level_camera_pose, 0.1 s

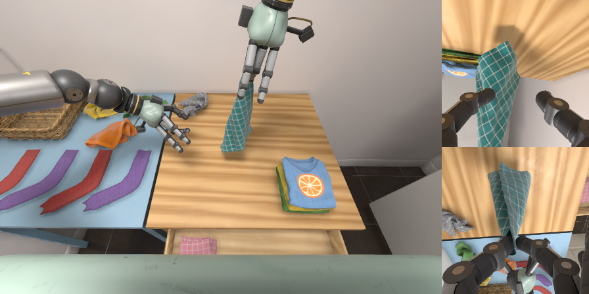R 69 261 407, -21 98 0, 0 -1 -100, 0, tips 0 -10 146, 23 84 143, 0 8 148, -23 78 145. L -123 453 421, 77 62 14, -19 2 98, 43, tips 0 32 145, 23 -103 129, 0 -29 147, -23 -102 129. Base. Head 0 54. Camera 1444, 0 82 58, 100 0 0
R517565352479598500500499400000t500500500i500500500m500500500r500500500 L469613355577562514481502598043t500500500i500500500m500500500r500500500 B500500500 E500500

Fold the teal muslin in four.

R518564351488599499500499400000t500513494i500505496m500482491 L471618354585551511487501599044t500499500i500501501
